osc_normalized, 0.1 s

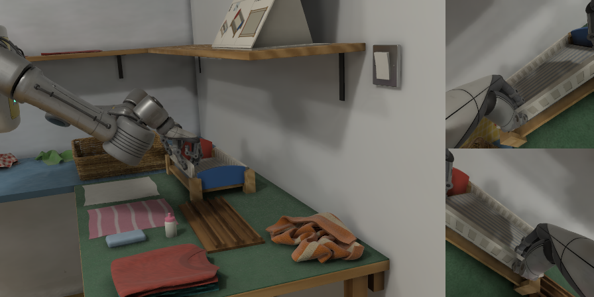R 628 48 103, 4 1 -100, 100 0 4, 5, tips 16 38 134, 26 59 136, 8 59 135, -11 47 60. L 630 278 104, 4 0 -100, -100 1 -4, 5, tips 16 -38 134, 26 -59 135, 7 -59 136, -11 -47 60. Base. Camera 253 -1503 517, 30 93 -22, 95 -32 -7

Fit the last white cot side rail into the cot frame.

[0.000, 0.000, 0.000, 0.000, 0.000, 0.000, 1.00, 0.000, 0.000, 0.000, 0.000, 0.000, 0.000, 0.000, 0.000, 0.000, 0.000, 0.000, 0.000, -0.003, 0.005, -0.002, 0.000, 0.000, 0.000, 1.00, 0.000, 0.000, 0.000, 0.000, 0.000, 0.000, 0.000, 0.000, 0.000, 0.000, 0.000, 0.000, 0.000, 0.000, 0.000]
